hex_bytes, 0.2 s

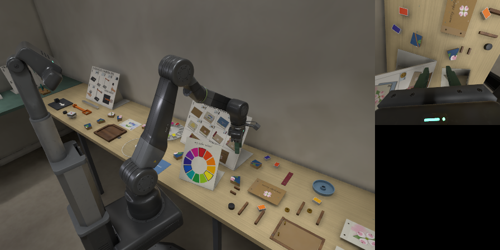R 198 764 986, 4 100 -1, -38 0 -92, 43. Base. Camera 928, -4 53 85, 100 7 0

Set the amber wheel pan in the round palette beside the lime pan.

A518A181D7F58088AB9C7800800800
